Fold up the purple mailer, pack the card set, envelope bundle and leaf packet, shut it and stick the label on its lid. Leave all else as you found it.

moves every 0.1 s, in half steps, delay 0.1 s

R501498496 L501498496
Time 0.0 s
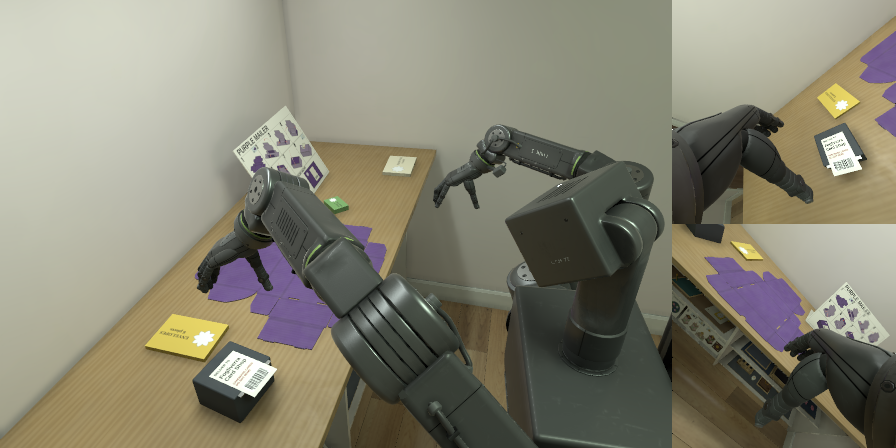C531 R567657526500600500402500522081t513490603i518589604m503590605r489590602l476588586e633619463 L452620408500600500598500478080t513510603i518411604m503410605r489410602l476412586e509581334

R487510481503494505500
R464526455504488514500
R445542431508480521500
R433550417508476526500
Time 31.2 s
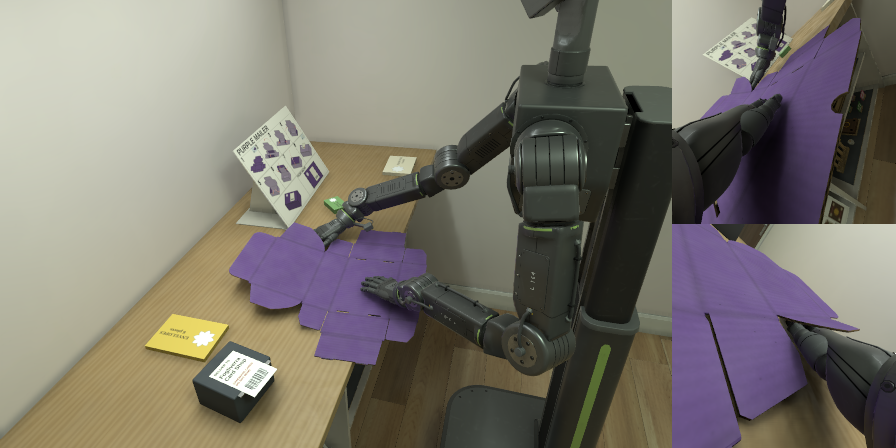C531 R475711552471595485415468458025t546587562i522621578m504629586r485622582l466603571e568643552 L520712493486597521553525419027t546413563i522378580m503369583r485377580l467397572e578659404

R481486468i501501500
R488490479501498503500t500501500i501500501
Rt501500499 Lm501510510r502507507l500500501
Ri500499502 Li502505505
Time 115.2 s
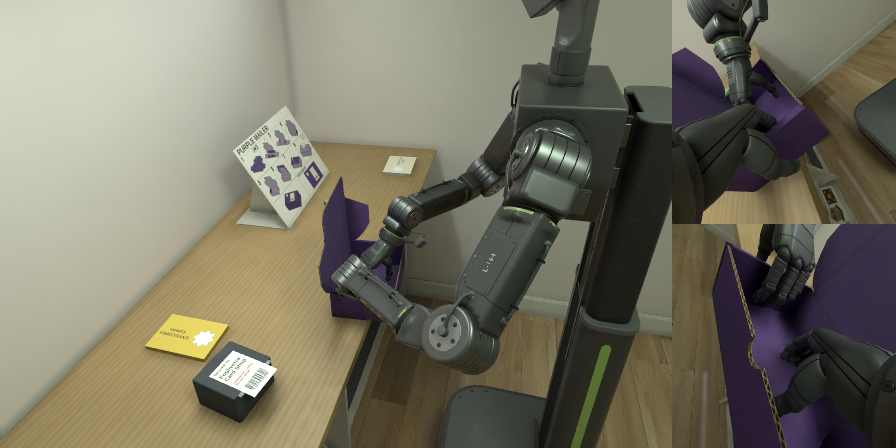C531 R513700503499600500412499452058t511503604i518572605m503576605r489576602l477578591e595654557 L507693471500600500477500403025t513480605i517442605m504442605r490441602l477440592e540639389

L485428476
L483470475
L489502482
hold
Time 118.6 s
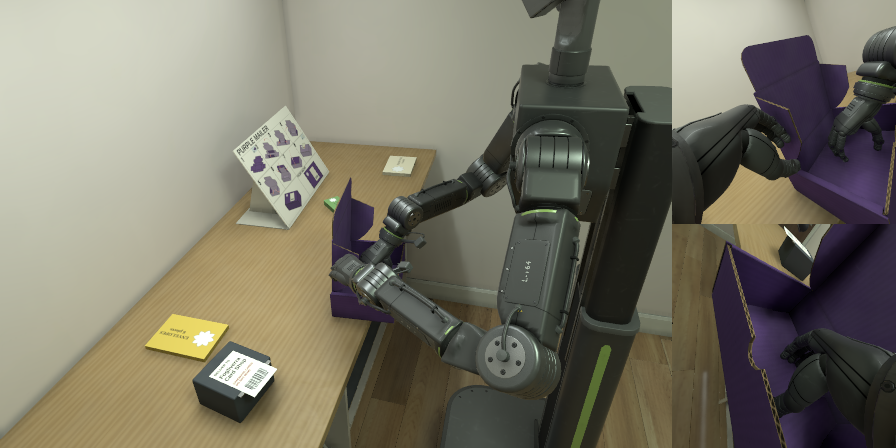C531 R513700503499600500412499452058t511503604i517572605m503575605r489576602l477578591e595654557 L499668472498583555563544436025t512480605i517443605m503441605r490441602l477439592e558636373

L472474585509464511500
L462484576504470506500
L455492565503478505500m500497501
L458498551501484503500
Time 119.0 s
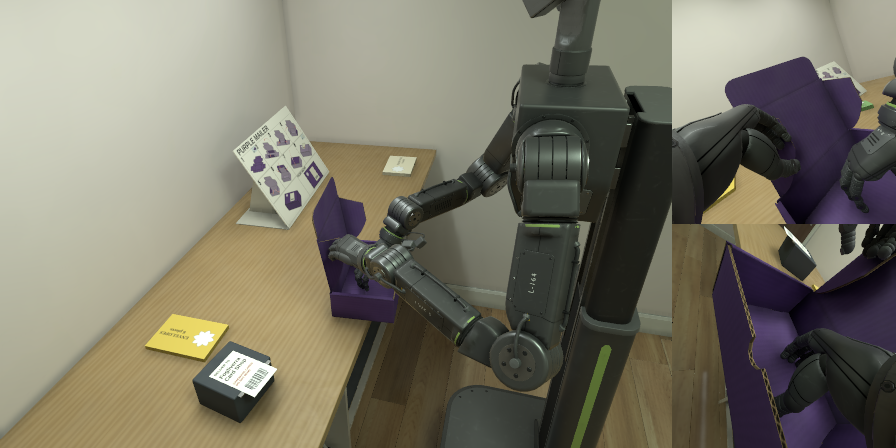C531 R513700503499600500412499452058t511503604i517572605m503576605r489576602l477578591e595654557 L496664485482579559570552451025t512480605i518441606m503444605r490441602l477439592e568653393

L464502539m500497501
L477500524500494500500m500499500
Lr499497501
Lm500501500
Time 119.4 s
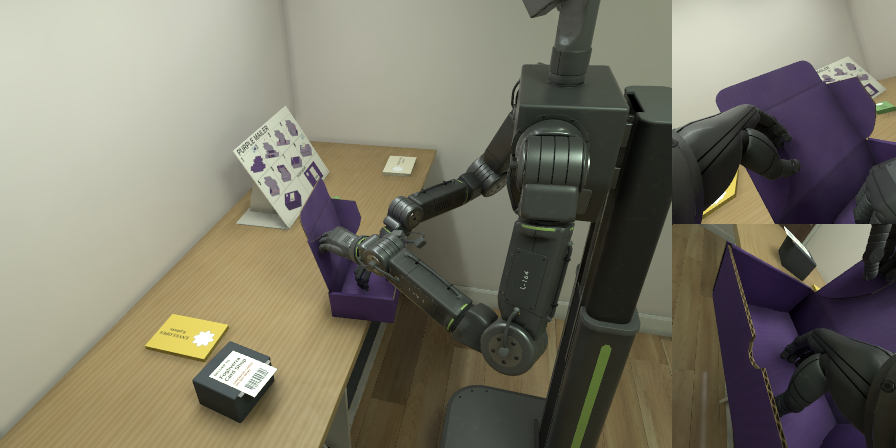C531 R513700503499600500412499452058t511503604i517573605m503576605r489576602l477578591e595654557 L489663492477578558573554457026t512480605i518441606m503441606r490443602l477439592e567658405

hold
Lr500496501
hold
hold
L514500475497510497500
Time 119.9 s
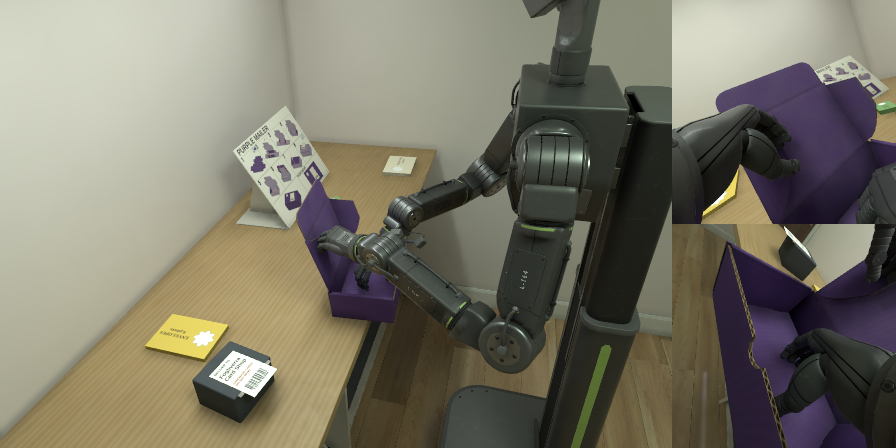C531 R513700503499600500412499452058t511503604i517573605m503576605r489576602l477578591e595654557 L489663493476578557573553457026t512480605i518441606m503441606r490442602l477439592e567658406

L531498449496518494500r500496500
L540500423492524491500
L541500413491528489500r499498500
L538502409487528487500
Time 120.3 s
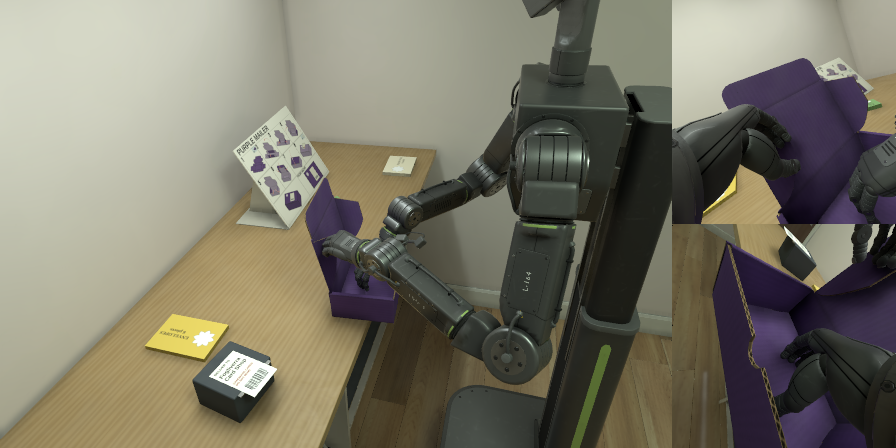C531 R513700503499600500412499452058t511503604i518573605m504576605r489576602l477578591e595654557 L494663485483580557570550450026t512480605i518441606m503442605r490439602l477439592e566654396

R503510503 L535502413480528489500m500499500r500501500
R499496504499498502500 L536494423471524493500r500502500
R491482503496496505500 L540482435464522501500t500501500i499499500m500498500r500501500l500499500
R470482496491496516500 L545462454461516510500m500499500
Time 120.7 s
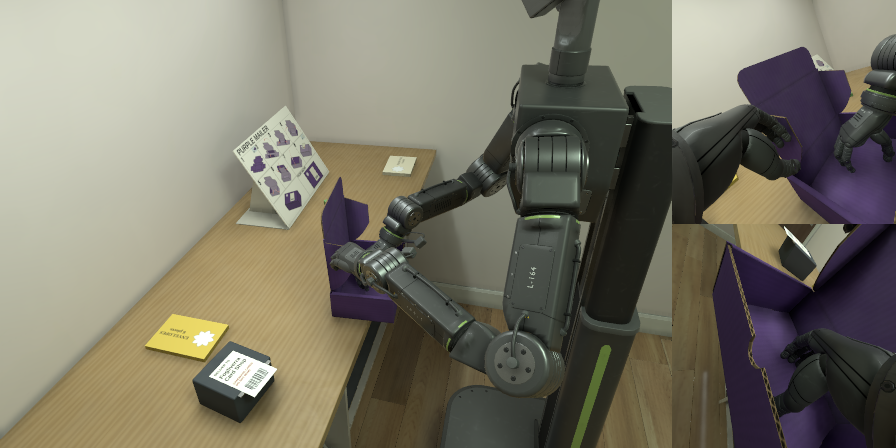C531 R513700503499600500412499452059t511503604i518574605m503576605r489576602l477578591e595654557 L499663471495587549564541435026t512480605i518441606m503441605r489440602l477439592e561640376

R449486488485498527500t501500500i500501500 L547444471462512519500t500502500m500499500l500499500
R443496488486500525500 L537432489467506525500l500499500
R441498493490500518500 L521430507475498525500
R436500504 L486430529488484523500
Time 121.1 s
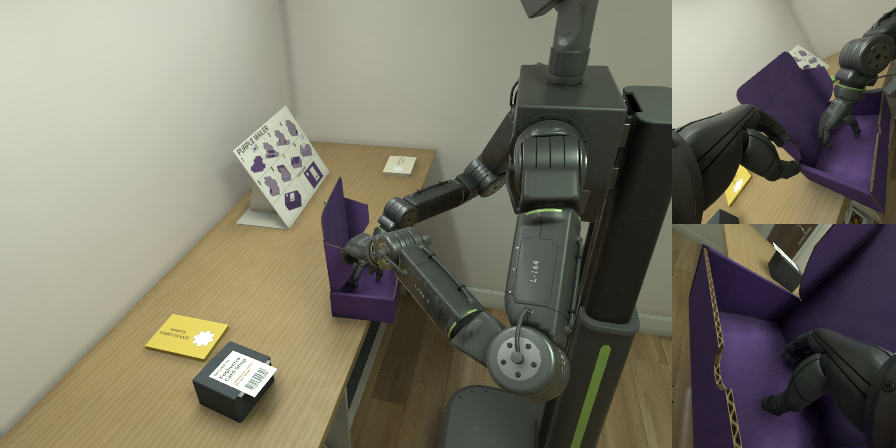C531 R505698501488599493414486451059t512504604i518575605m503575605r489576602l477578591e593654557 L505655466488594531557532424029t512482605i517440606m503440606r489440602l477438592e559632370

R424498513 L456432551499474521500
R414500518 L432434566508466520500
R404498523499500502500 L419434572513464517500
R401498524 L411436572516464516500
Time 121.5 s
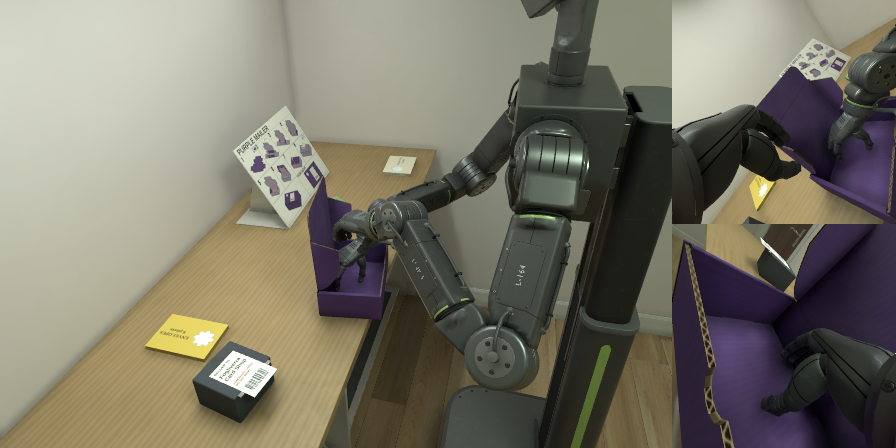C531 R492699503486599492414483451059t513504604i518575605m503575605r489576602l477577591e585652554 L498645473474592528562538432029t512482605i517440606m503440606r489440602l477438592e554641380

R401498524 L405436570514466515500
R411498521 L398436565511470512500
R427498518 L393436562509474511500
R457496515503502497500 L390438559507478511500
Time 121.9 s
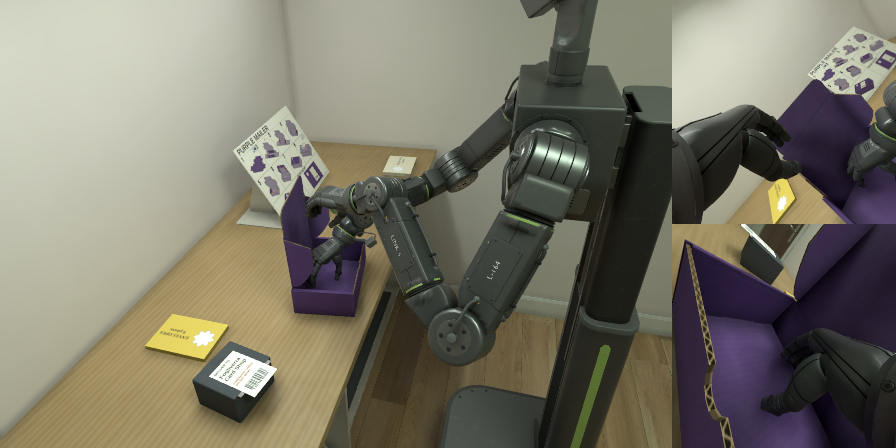C531 R477699507485599491415483451059t513504604i518575605m503575605r489576602l477577591e571646551 L482635484462588528571547447029t512482605i517440606m503440606r489440602l477438592e544648400

R491496516508502490500 L391442555507478511500
R529496520513500481500 L398454553506478513500
R554500522515500473500 L408466550508474515500
R551512519514500477500 L419482549510472520500
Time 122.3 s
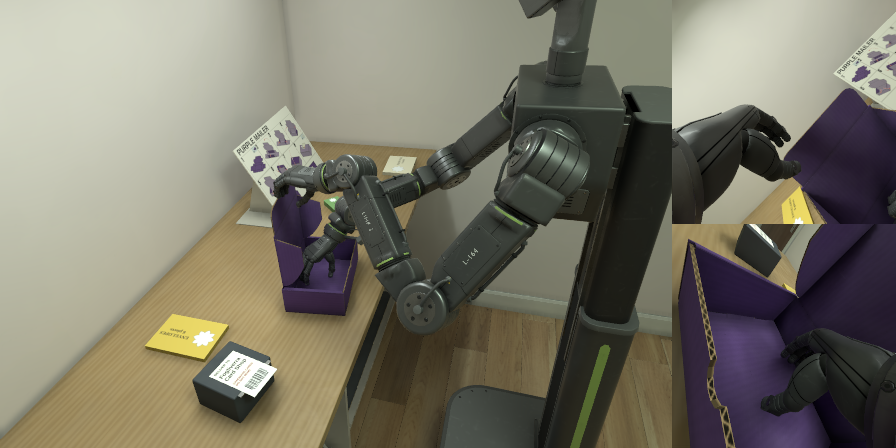C531 R475698510492600495413490451059t513504604i518575605m503575605r489576602l477577591e566642550 L464626493454585526574553458029t512482605i517440606m503440606r489440602l477438592e533645417

R535526509 L431496545510470522500
R516526503 L454504531508478520500
hold
hold
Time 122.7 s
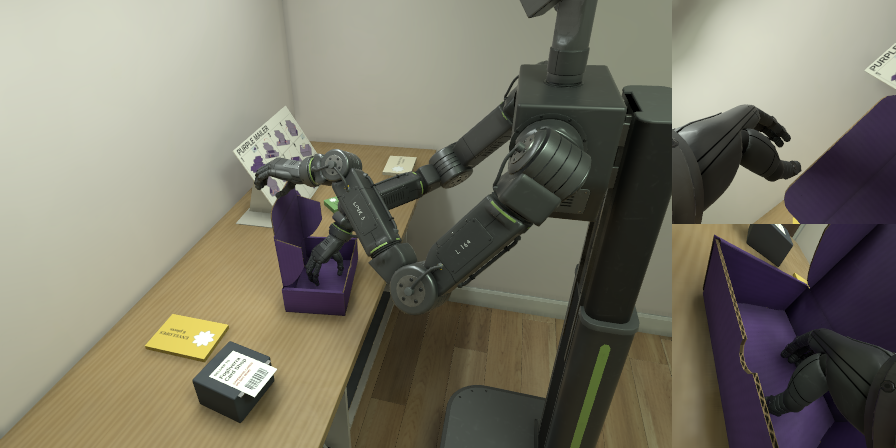C531 R480700512499600500413499451059t513504604i518575605m503576605r489576602l477577591e568643552 L453624499442579522573562471029t512482605i517440606m503440606r489440602l477438592e531645429

Rt500499501
Rm501500501
hold
Ri500501500
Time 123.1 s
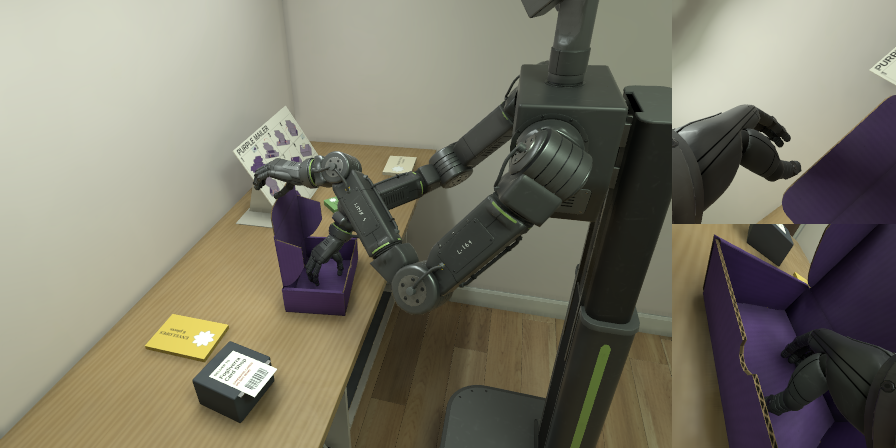C531 R480700512500600500413500451059t513504605i518575605m503575605r489576602l477577591e568643551 L453625499441577522572563473029t512482605i517440606m503440606r489440602l477438592e532645430

L502506501500498500500t500499500l500501500
Rt500498500m501500501 L514532496502494507500e516514482
L525562494504490514500t500496500i500503500m500503500r500503500l500502500e541530471
L527572494506490519500t501493499i500505499l500503500e550536470
L520562496507494517500t501485496i500510498m500505499r500506500l500506500e549532480
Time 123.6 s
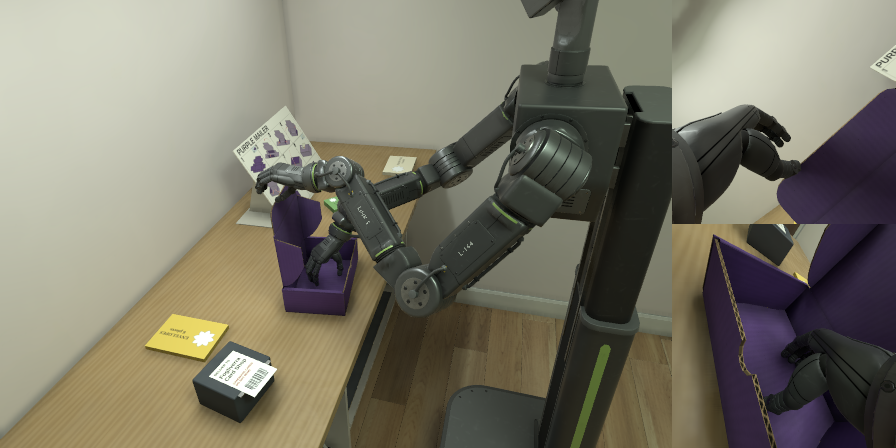C531 R480700512500600500413500451059t513504605i518576605m503575605r489576602l477577591e567643551 L454628499438576521571565475027t512480605i517441606m503440606r489440602l477439592e534647428

Rm501501501 L511540499504498514500t503473489i500516495m500508497e535522490
L506520500503500511500t499502501i500500501m500502500l500502500
Rt500498499m502501501 L506508500501500509500t499510503m500503501r500504500l500504500
L504506499502500507500m500502501r500506500l500506500
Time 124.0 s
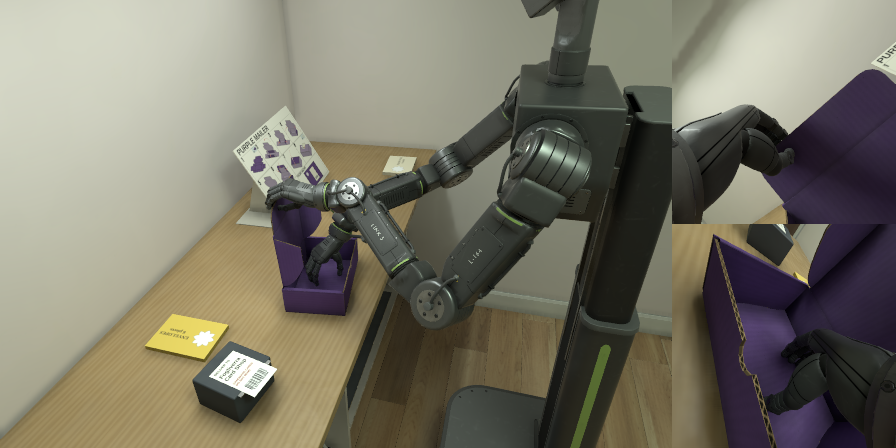C531 R480700512500600500413500451059t513504605i518576605m503575605r489576602l477577591e567643551 L456636498431569522566572479005t513465601i517448605m503447604r489446602l477444592e540652425

L504502499504500508500t500506501m500504500r500506500
Rt500498500 L504500499503500509500m500505500r500506500l500506500
Ri500499500m501501502 L507500498504500512500r500506500l500506500
L509504499506500515500m500505500r500505499l500501500
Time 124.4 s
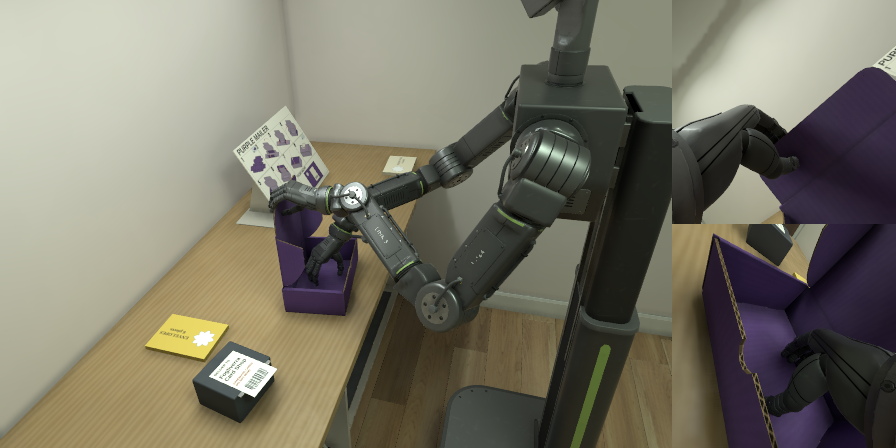C531 R480700512499600500413499451060t513503604i518576605m504575605r489576602l477577591e568643551 L457637498428566523563575480016t512477604i517446606m503451605r489453603l477450592e543653425

L511506497506500521500m500505500
Rt499498500 L514510496508500526500m500505500e534516494
L518514496510500533500t502482495i500511497m500503498r501499500l500503499e539516490
L523520495512500540500t504467485i500520492m501506495r501502499l501504499e539516485
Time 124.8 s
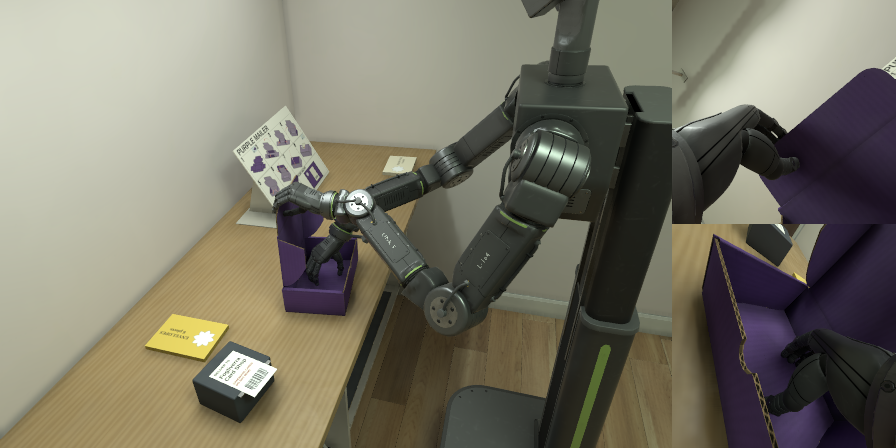C531 R480700512499600500413499451059t513503604i518575605m504575605r489576602l477577591e568643551 L459637498422558525555582482013t513477604i517446606m503457605r489457602l477450593e547655425

Rt499497500 L523524493515500545500t506458474i499524488m501509493r501506497l501505498e535514484
L525530495514500547500t505461476i498520490m501509494r501507497l501506498e524508485
L527538496514500547500i498518492m500512493r501507497
Rm501501501 L528544497513502542500t504469481i498516493l501503499
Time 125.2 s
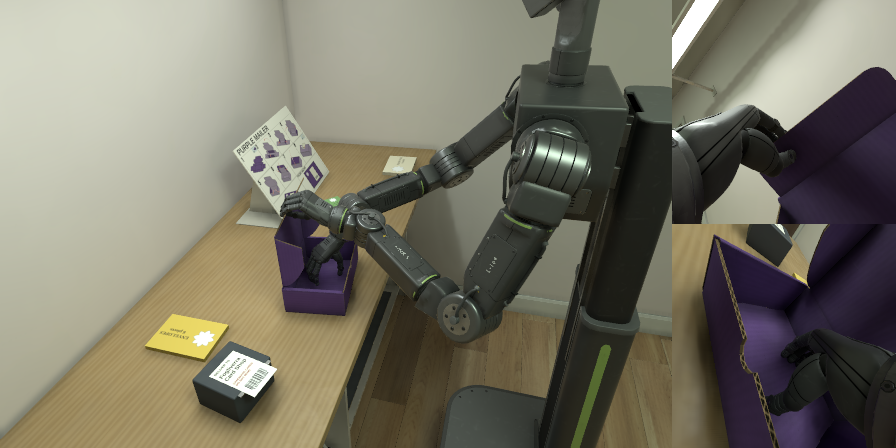C531 R480700512499600500413499451059t513504604i518575605m503576605r489576602l477577591e568643551 L462639497411538527536593488000t514467602i519455603m504457604r489457602l477452591e553657422

L530548497510508528500t503476487i499512495m499508496
Rt499496500 L526546498503514509500t501486494i500507497m499506497r501504498l501502500
L521540501498520493500t501495498i499502499m500502499r501502499l500500501
L516534503494522481500t500499500i499500500m502501500r500501500l499499500
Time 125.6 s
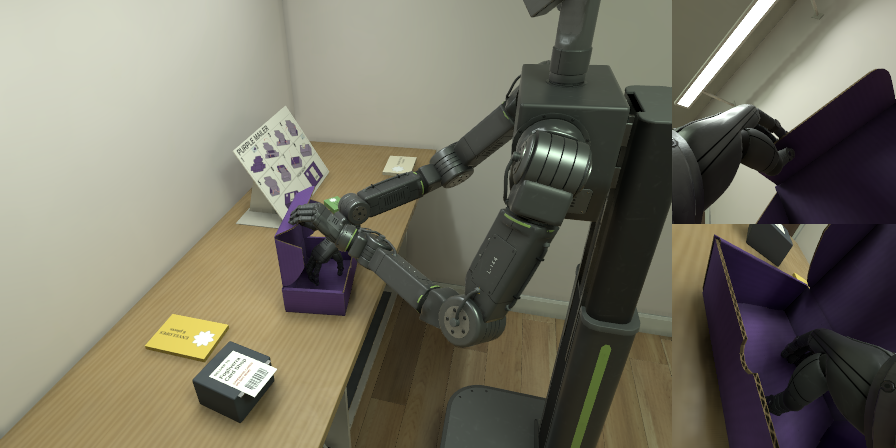C531 R480700512499600500413499451059t513504604i518575605m503575605r489576602l477577591e568643551 L467645497407520531518598492000t513466602i519455604m502456604r489457602l477454591e552656418

L511528504493522477500t501500499i499499500m501500500r500499500l499498500
L508528507491520476500t501499499r500501500
L500532506491516476500t501499499i500499500m500501499r500500499l500498500
L494538506489510475500t501501500i500497500m501499499r500498499l500495500
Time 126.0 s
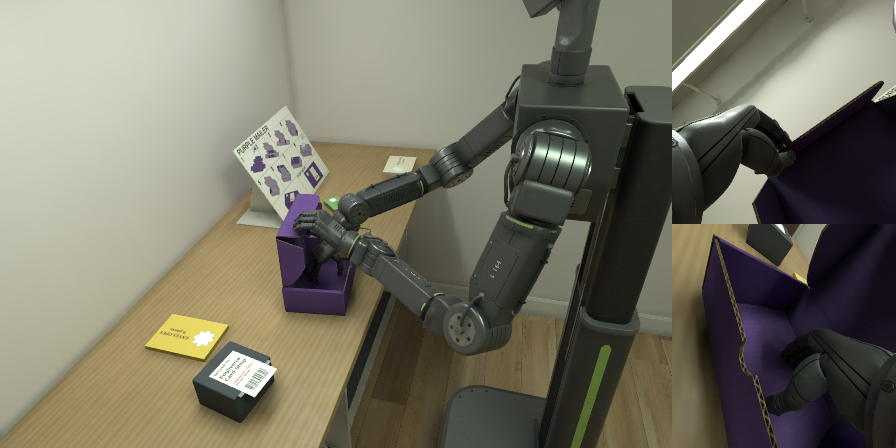C531 R480700511499600500413499451059t512503605i518575605m503575605r489576602l477577591e567643551 L469650497414530540527595486002t513468602i517453604m504453605r489454603l477452591e554656413

Rm502503501 L487544506489504475500t500509501i501489501m501490499r501491499l500489500
L485546506489502477500t500515502i500483501m501487498r500484499
L485534506493502483500t500516501i500487500m500490497r502488498l500490500
L491520503t500507501i500496500m499495498r502493497
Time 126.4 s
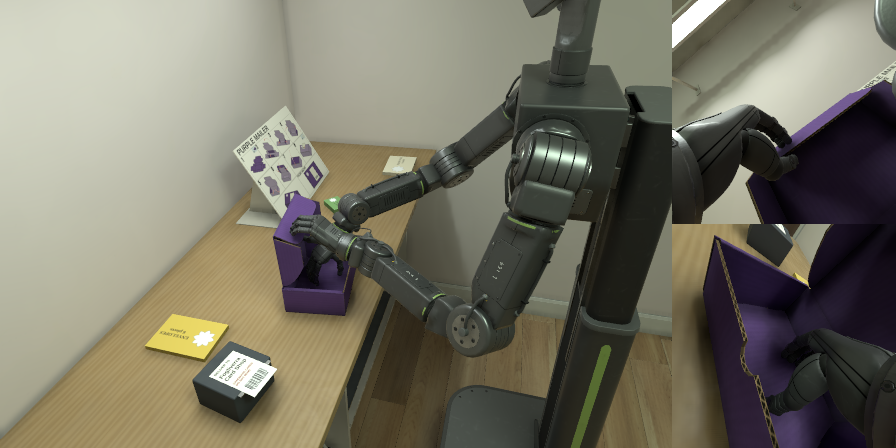C531 R480700511499600500413499451060t512503605i518575605m504577605r489576602l477577591e567643551 L468656498420543542537590480024t513477603i518442605m505439606r488440603l477443592e555657413

Rt500496500 Lt499500500l500496500
Rm500500501 Li500503501m499503500r501501499
Rt501496500 Lt500498500m499505500r500503501
Rm499500501 Li500504500m499507500r499504502
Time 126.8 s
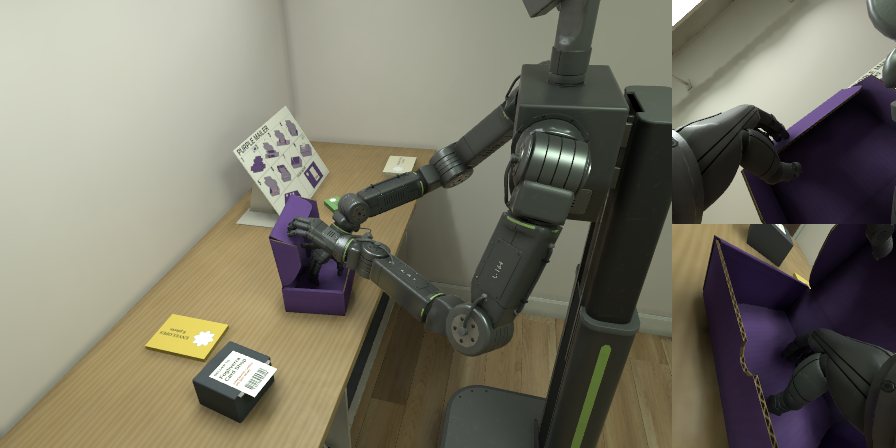C531 R480700511499600500413499451060t512503605i518575605m505577605r489576602l477577591e567643551 L467658498422546542541589478037t512484604i518436605m504431604r490433600l477437592e555657414

Lm500508500r499504502
Rm499499501 Lm500508500r499504501
Lm500508500r500504500
Lt500503500i500497500m500505499r500502500l500497500
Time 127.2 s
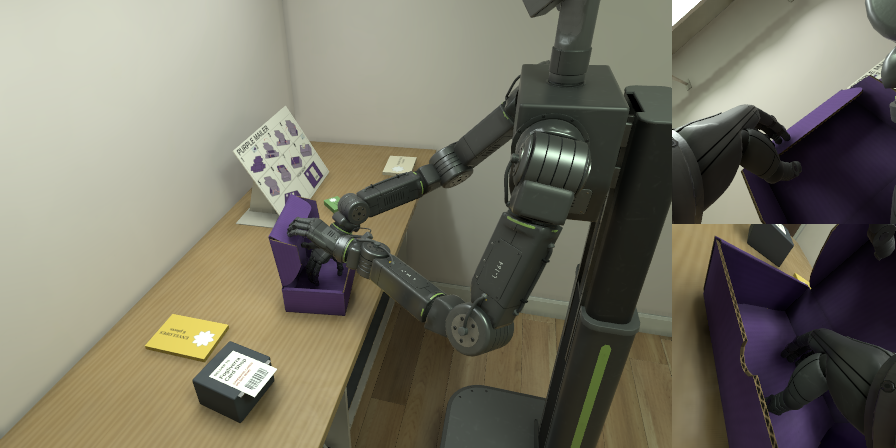C531 R480700511499600500413499451060t512503605i518575605m504577605r489576602l477577591e567642551 L467658498422546542541589478033t513483604i517440605m503435605r490436603l477436592e555657414

L511488497499498497500t500506500i500493500m500501499r500497500l500495500
Rt502496499m499498501 L532468494t500502500i500497500m500504499r500499500l500498500
L546442490495498490500t500505500i500494500m500498500r500494500l500495500
R507514504t502497499 L555426487492498480500t500501500i500499500m500501500r500498500l500497500
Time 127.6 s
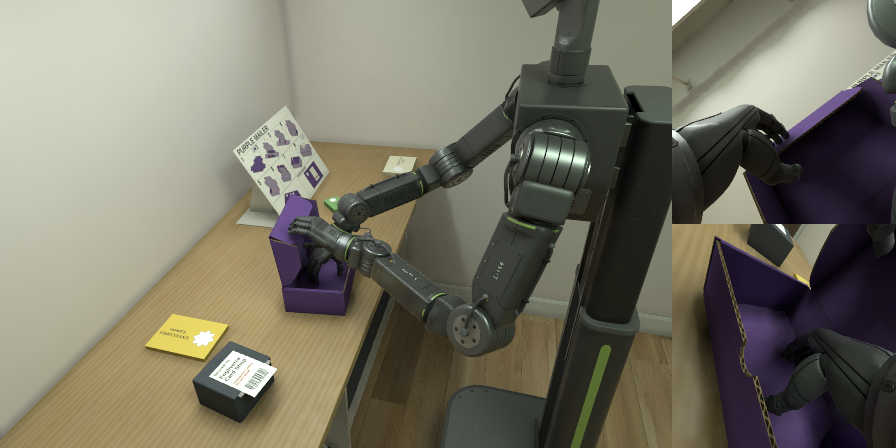C531 R480700511499600500413499450061t512503605i518575605m504576605r489576602l477577591e567642551 L468656498422547541541588478039t513487604i518435605m503435605r489435603l477433592e556657413

R511500506501500498500 L571428483485500470500t500506500i500494500m500494500r500493500l500494500e473476443
R515476507501498498500i500501500m498498501 L590442481480500464500t500503500i501500500m500496500r500499500l500497500e469472441
R522442511501496498500t501500500 L599468463480500460500t500506500i500495500m500494500r500495500l500496500e483474437
R529402516498494499500t499501501i500502500m499499500r500502500l500501499 L595490436480494460500t500502500i500499500m500499500r500500499l500499500e503476434
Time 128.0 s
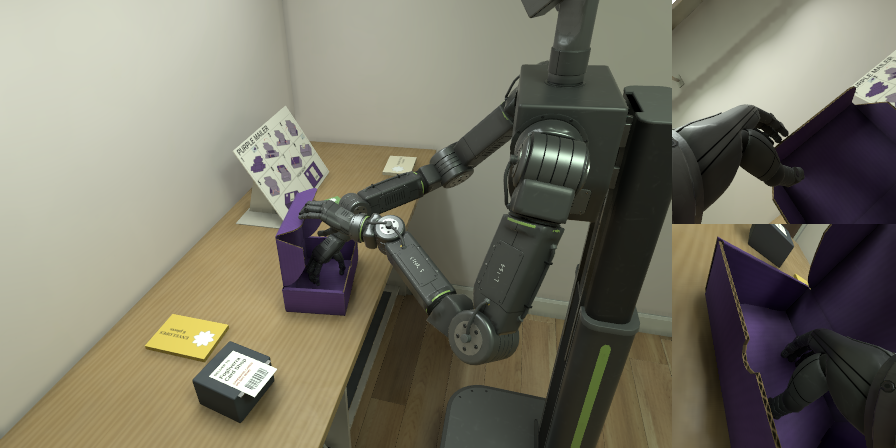C531 R481700512499600500413499450063t514500604i518575605m503577606r489576602l477577591e569643552 L478646495428559537552581474047t512491604i518431605m503431605r489430603l477427592e554655405

R548388528496500505500m501501499 L581508407482490460500t500505500i500494500m500495500r500495500l500498500
R567392541494506511500m501502499 L563522386481486462500t500503500i500498500m500499500r500499500
R586410558492516518500t500499500i500502500m501503500r500502500l499504499 L544534373483484463500t500505500i500494500m500494500r500494500l500496499
R599424571488524523500t500499500 L529544368484484465500i500497500m500499500r500499500l500498499
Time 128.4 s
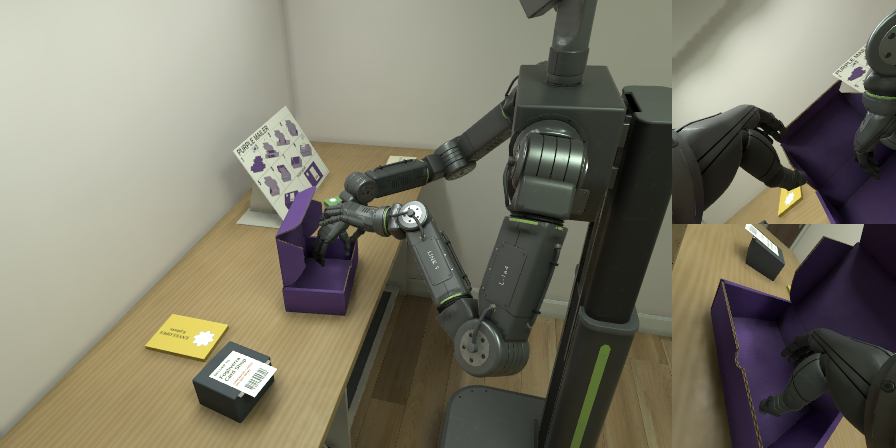C531 R487685516497600499414497450063t513501605i518577605m503576605r489578602l478576591e574642562 L492646482442576527569565468056t512495604i518426606m503427605r489426602l477424591e556650394

R603436583487530525500t500497500i500503500m500504500r500503500l499505498 L519550373487486470500t500505500i500495500m500494500r500494500l500496498e526426390
R601442590487532527500t500499500i500501500m500502500r500501500l500503499 L512552382489490475500t500509500i500491500m500490500r500490500l500493497
R587452600489534526500t500496500i500504500m500504500r500504500l500505498 L506540411492492480500t500510499i500490499m500488500r500488500l499491496
R574460609491536527500t500498500i500502500m500501500r500502500l500503499 L503524446l499492496
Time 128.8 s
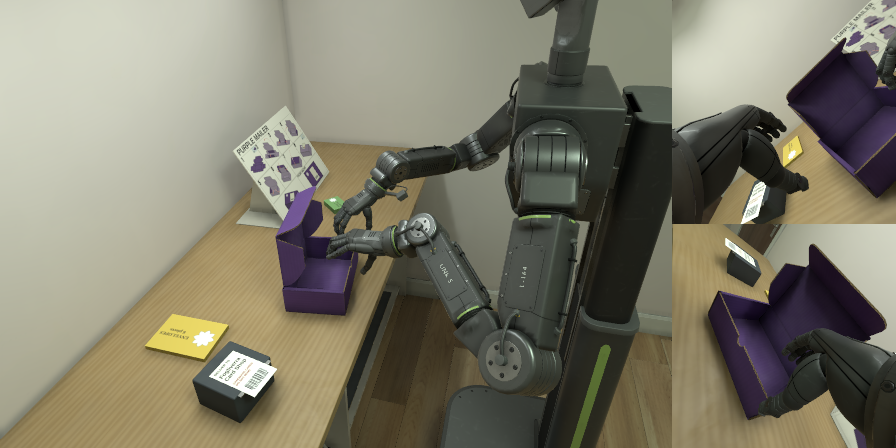C531 R502673527483598494409482463069t513499605i518580605m503580605r489580602l477580590e595642575 L496654462454587518582549469070t512502604i518419606m503420605r489419603l477421590e561640376

R555468619494540525500t500495500i500505500m500505500r500505500l500504498
R542474630494542525500
R528482606496534520500
R518490567
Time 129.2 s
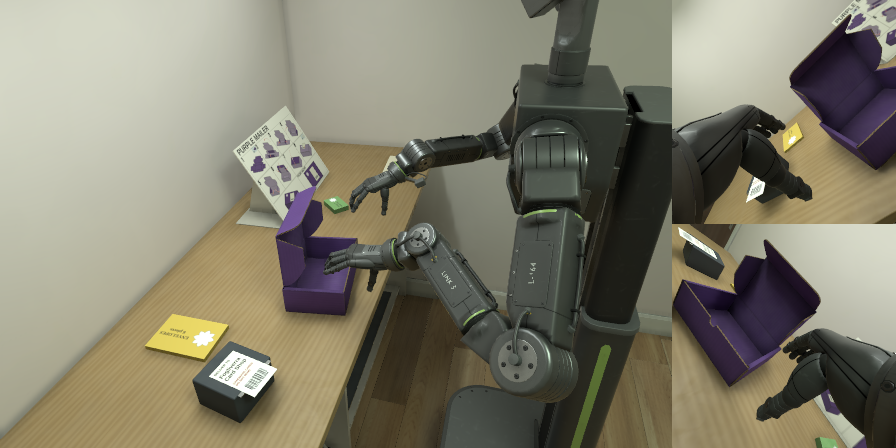C531 R511667545468595495407468484079t513494604i518585605m503585606r489585602l477584588e615638583 L497657455459590515585544470080t512509603i518416606m503412605r489412603l477415587e562634371

hold
hold
hold
hold
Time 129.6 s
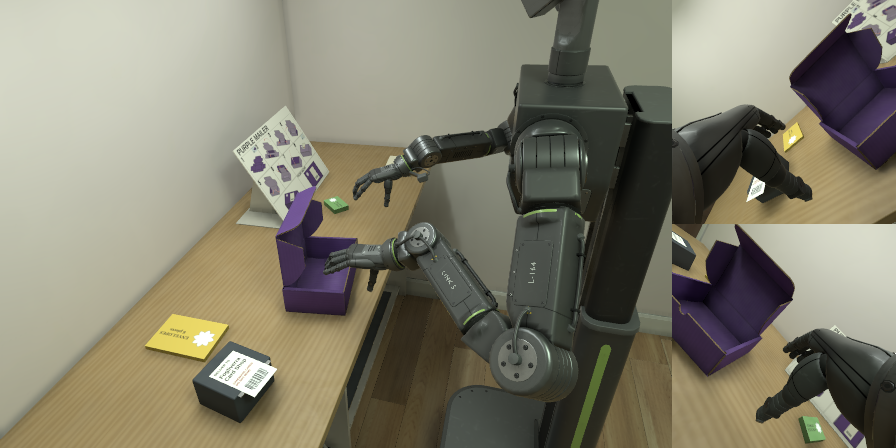C531 R513666554463593497408463492080t513493604i518586605m503586606r489586602l477585587e621637584 L497657455459590514585544470080t512509603i518416606m503412605r489412603l477415587e561635371

hold
hold
R503498499 L503500499
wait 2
L503500499
Rt500496499i500506498m500503499r500501500
Rt500487494i500514493m500510495r500507497l499503498
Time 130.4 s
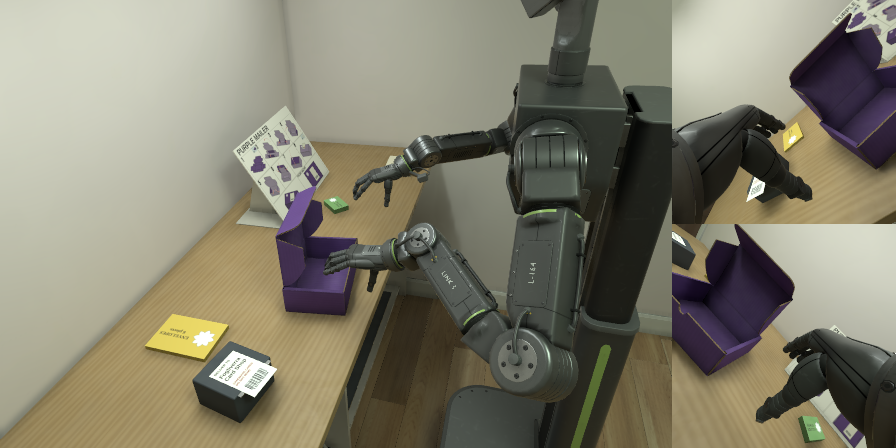C531 R513666554463593497407463493080t513493604i518586605m503586606r489586602l477585587e621637584 L497657455459590514585544470080t512509603i518416606m503412605r489412603l477414587e562635371

Rt498481489i499517490m500518490r500514494l499507496
Rt498482488i500516489m500519489r501517491l498514490
Rt498488490i500513489m500514491r501516490l498517484
Ri500508492m500508494
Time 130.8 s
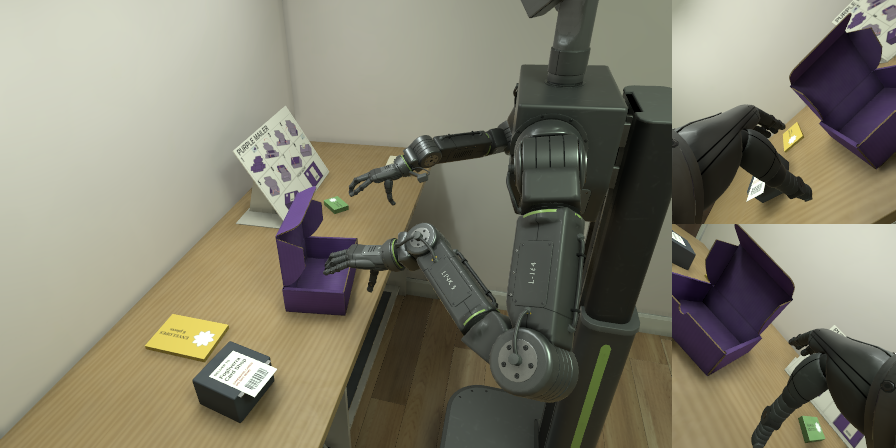C531 R513666554463593497407463493081t511473593i517604597m503605595r490602595l475596580e621637584 L497657455459590514585544470080t512509603i518416606m503412605r489412603l477414587e562635371

Ri500504494r500507494
Rt502499499l499503496
Rl499503497 B500498502
B499489510
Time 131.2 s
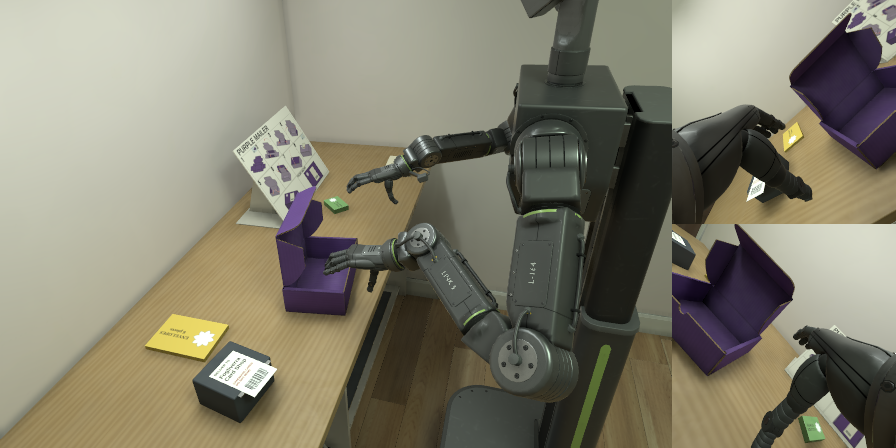C531 R513666554463593497407463493081t511469589i518610590m503611591r490611588l475603572e621637584 L497657455459590514585544470080t512509603i518416606m503412605r489412603l477414587e562635371

B498475525
B497460540
B497448551
B497442555
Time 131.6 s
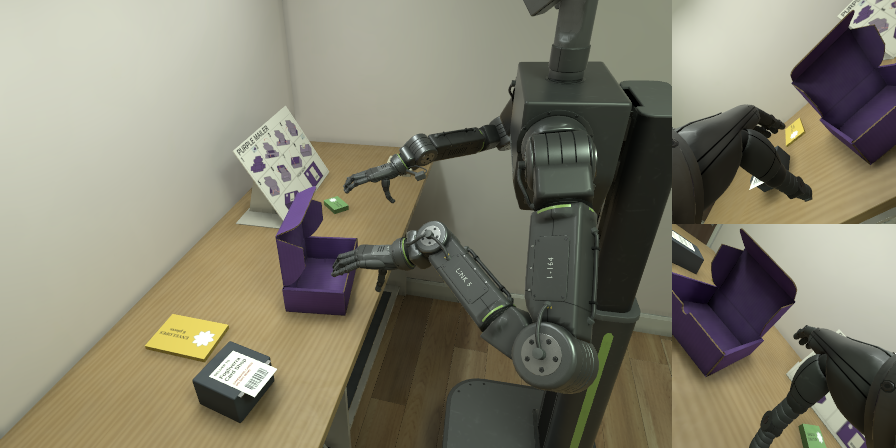C531 R511666555463593494408463485081t512469589i518610589m503611591r490611587l474605570e618636592 L503657456458590511587544477080t512509603i518415606m503412605r489412603l477414587e571635376

B498442556
B498449550
B498460540
B498475525
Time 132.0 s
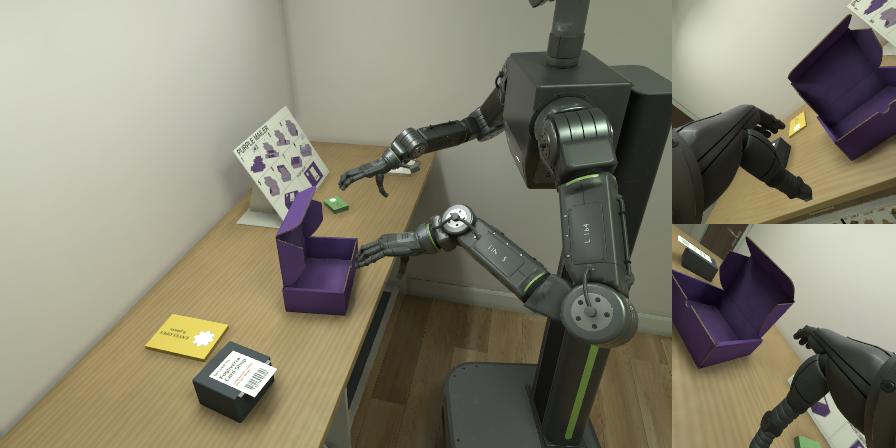C531 R507666562464593488412463472081t512469589i518610589m503611591r490611587l474605570e606637613 L514657463457590504589544490080t512509603i518415606m503412605r489412603l477414587e594635392

hold
hold
hold
hold
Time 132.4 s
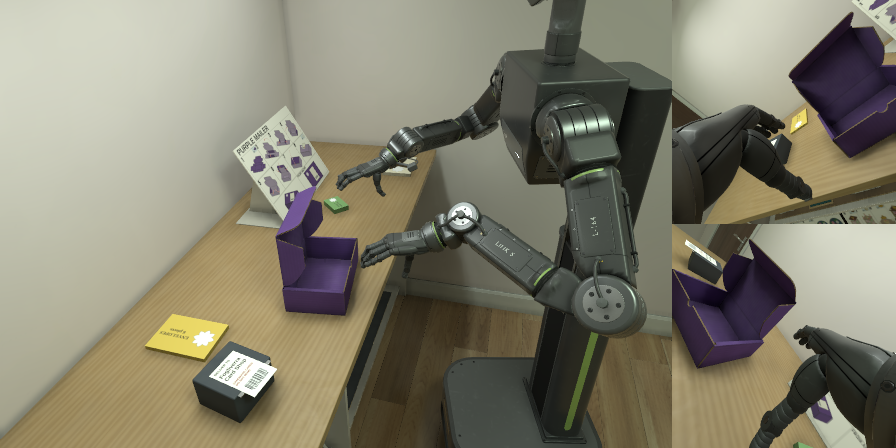C531 R506666562465593488412463469081t512469589i518610589m503611591r490611587l474605570e602637618 L516657462457590503590544493080t512509603i518415606m503412605r489412603l477414587e600634397

hold
hold
hold
hold
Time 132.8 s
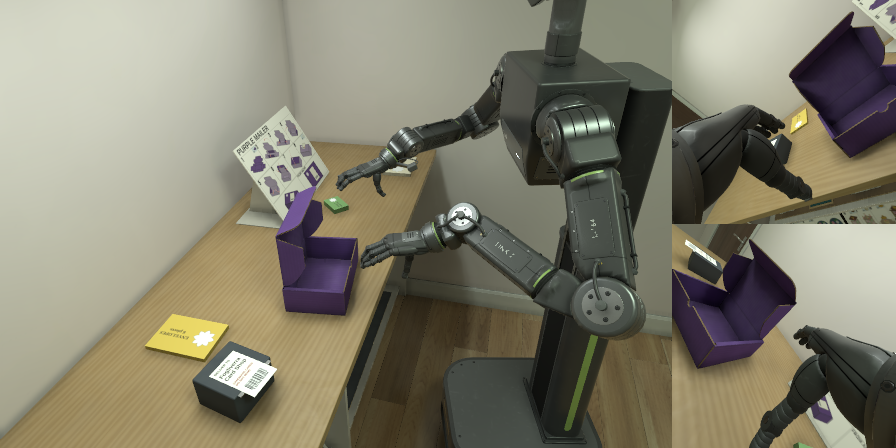C531 R506666562465593488412463469081t512469589i518610589m503611591r490611587l474605570e603637618 L516657463456590503590544493080t512509603i518415605m503412605r489412603l477414587e600635397

hold
R516500541501506496500i500499501r500499501
R529504583503512492500i500500501l500499501
R542506621503518491500t500503503i500498502m500499501
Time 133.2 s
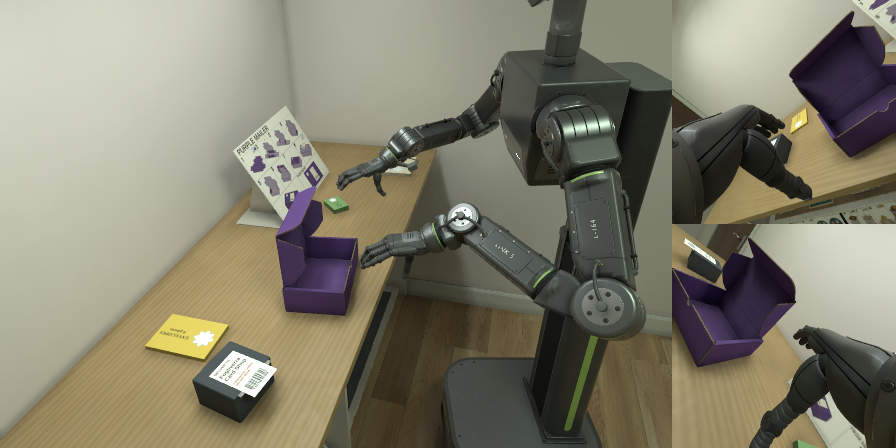C531 R507666564466593488412464470081t512469589i518610590m503611591r490611588l474605570e603636619 L515657462457590503590544493080t512509603i518414605m503412605r489412603l477414587e600635397

R547506631504520489500t500501501m500498501r500499501
R546506635504520489500t500504502i500498501
R546506635504520487500t500501500m500499501r500499501l500500501
R546506635502522486500t500502501i500499501
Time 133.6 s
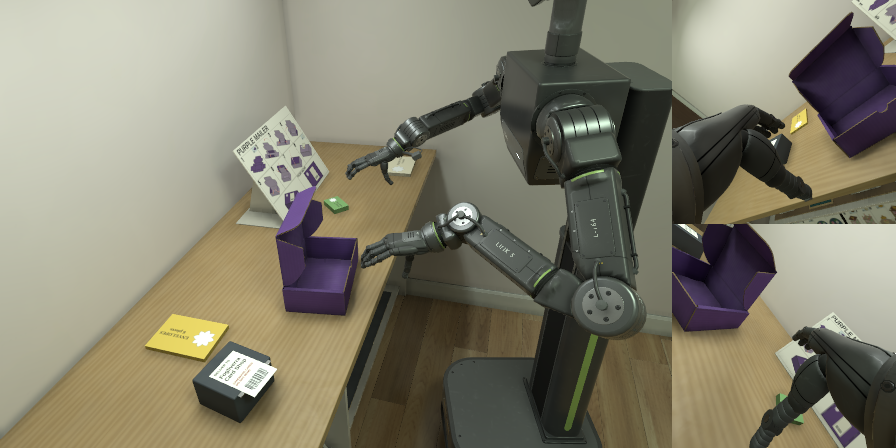C531 R514668586470595493407469479081t512472591i518608591m503609592r490609589l474604571e613623628 L516657463456590503590544493080t512509603i518414605m503412605r489412603l477414587e600635397

R546506635502522486500t500499500m500499501r500499501
R547506633502522488500t500502502i500499501l501499501
R545506633502520488500t500499500m500499501l501499501
R546506635504520489500t500502501i500498501e543456504
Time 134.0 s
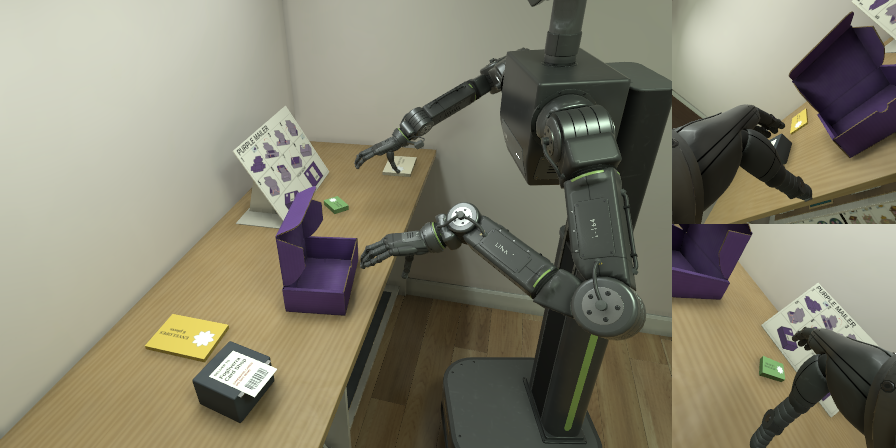C531 R521669607477597497403476490081t512473592i517607592m503608593r490608590l475604572e619607635 L516657462457590503590544493080t512509603i518414605m503412605r489412603l477414587e600635397

R545506637504520487500t500499500i500500501m500499501r500499501e550480495
R547506638502522486500t500501501i500499501e550502489
R549504638502522486500t500499500i500501500e545516485
R549506638500522487500e542528482
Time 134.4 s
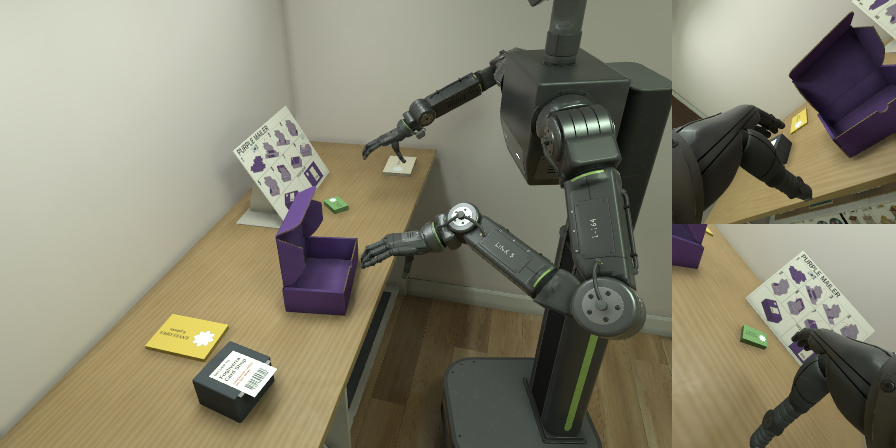C531 R528670628483599499401483501081t512473593i517606593m503607594r490608591l475603572e626601635 L516657462456590503590544493080t512509603i518414605m503412605r489412603l477414587e600635397

R549506638500522487500i500500499l500499501e534542480
R547506638500520487500i500499500e524550478
R548506636500520487500e507542485
R548508636500520487500e493522496
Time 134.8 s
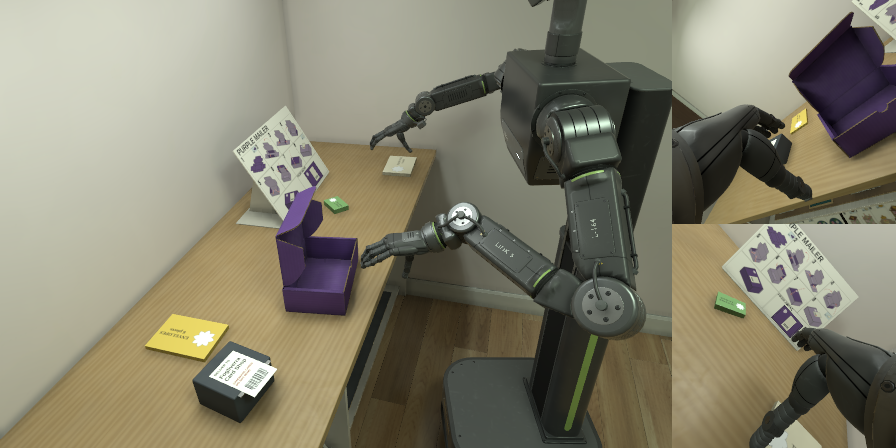C531 R536671651490600501401490512081t512472593i517606593m503607594r490607591l475602573e631606632 L516657463457590503590544493080t512509603i518414605m503412605r489412603l477414587e600635397

R549508634498522487500e480504504
R548508636498522487500e467496510
R546506629500520487500e460490514
R534504595501514492500e467494510
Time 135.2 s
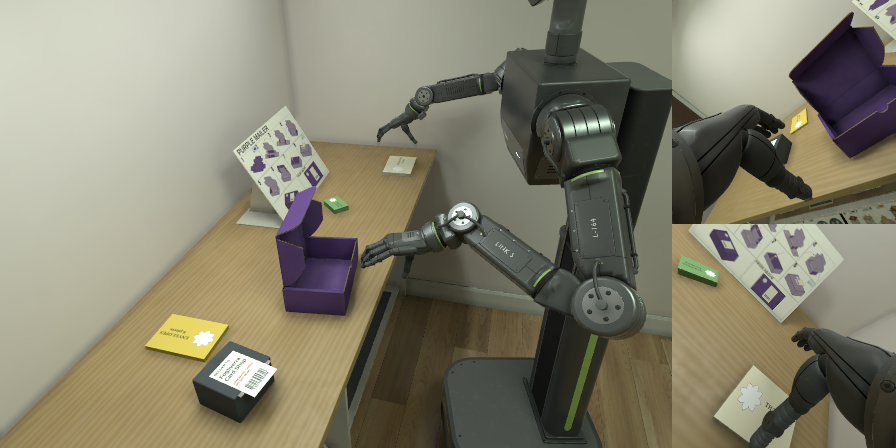C531 R543673672497600499403497523081t512472593i517606593m503607594r490607591l475602573e629609632 L516657463456590503590544493080t512509603i518414605m503412605r489412603l477414587e600634397

hold
hold
hold
hold
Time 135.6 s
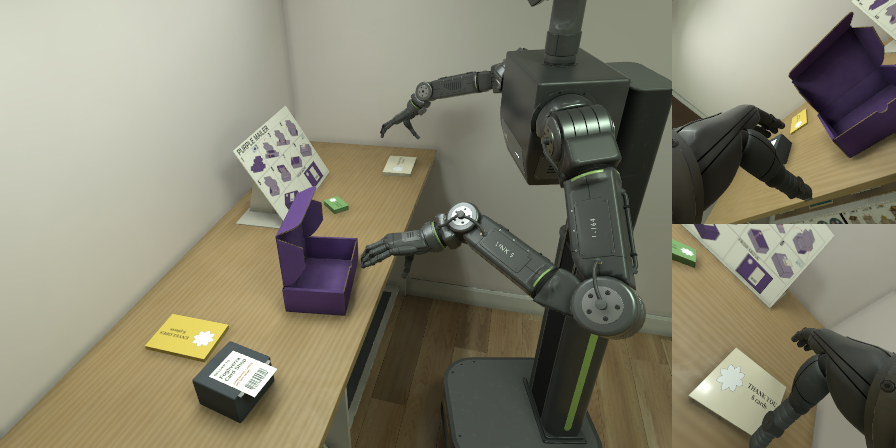C531 R546673681500600500404500527081t512472593i517606593m503607594r490607591l475602573e625608633 L516657463457590503590544493080t512509603i518414605m503412605r489412603l477414587e600635397

hold
R500534500
R500570500500502500500
R500596500
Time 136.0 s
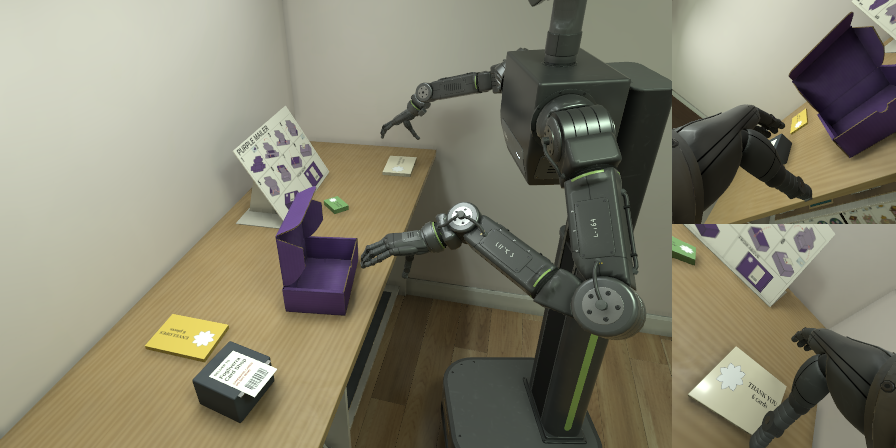C531 R546675682500600500404500528081t512472593i517606593m503607594r490607591l475602573e625608633 L516657463456590503590544493080t512509603i518414605m503412605r489412603l477414587e600635397

R500600500
R500592500
R501582498
R501572498
